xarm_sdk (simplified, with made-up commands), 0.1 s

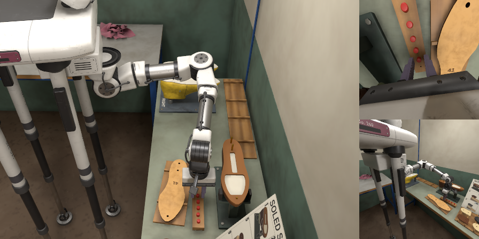R 525 -372 38, 0 0 -100, -98 18 0, 26. Base. Camera 345 -1068 1041, 12 73 -67, 99 -16 0
arm.set_servo_cartesian([525.3, -372.0, 37.8, -179.7, 0.0, -100.1])
arm.set_gripper_position(199)
base.move(0.0, 0.0, 0.0)

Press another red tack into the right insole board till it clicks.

arm.set_servo_cartesian([525.3, -372.0, 38.1, -179.7, 0.0, -100.1])
arm.set_gripper_position(0)
